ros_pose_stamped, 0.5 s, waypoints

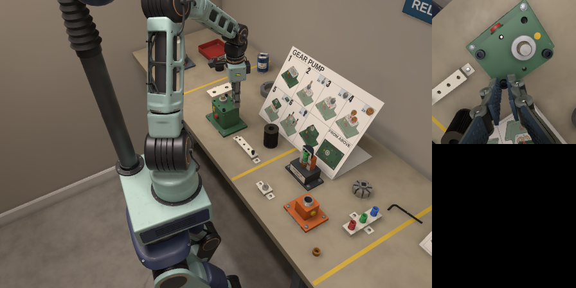R 360 318 980, -1 1 -100, 24 97 1, 12. Base. Camera -48 -648 1805, 22 67 -71, 93 -37 -6
pose: {position: {x: 0.3600, y: 0.3175, z: 0.9803}, orientation: {x: -0.122, y: -0.992, z: -0.003, w: 0.003}}
gripper: {position: 0.0118}
base: {forward: 0.0000, left: 0.0000, turn_left: 0.000}

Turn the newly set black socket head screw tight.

pose: {position: {x: 0.3590, y: 0.3172, z: 0.9804}, orientation: {x: -0.654, y: -0.757, z: 0.000, w: -0.001}}
gripper: {position: 0.0000}
base: {forward: -0.0002, left: 0.0001, turn_left: 0.000}
